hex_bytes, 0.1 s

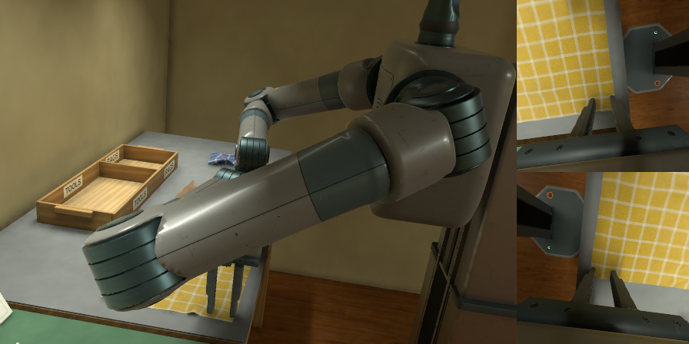R 20 591 1055, 0 100 0, -99 0 14, 35. L -13 591 821, 0 100 0, 99 0 -14, 35. Base. Camera 604, 3 34 94, 99 -10 0

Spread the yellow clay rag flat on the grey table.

8037F9800800800800B95800800800800800800B9A800800800
